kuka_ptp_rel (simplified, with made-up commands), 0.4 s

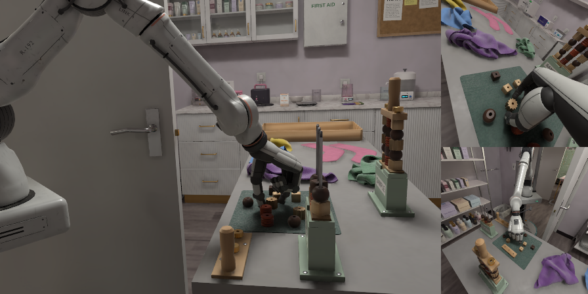R joints 30 39 100 62 18 -77, 681 -254 827, 3 13 -99, 96 -27 -1, 25, tips 21 34 176, 21 99 178, 9 61 105, -14 57 94, -30 56 85. Torso joints 526. Base. Camera -71 -904 1187, 65 74 -20, 74 -67 -5

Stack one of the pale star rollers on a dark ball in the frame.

GRIP(0.0)
SET_thumb({thumb_x 0.5, thumb_y 10.4, thumb_z -1.5})
SET_index({index_x 1.1, index_y -10.5, index_z -1.6})
SET_middle({middle_x 0.1, middle_y 0.2, middle_z -2.0})
SET_ring({ring_x 0.0, ring_y 0.4, ring_z -2.2})
SET_little({little_x -0.4, little_y 0.0, little_z -2.0})
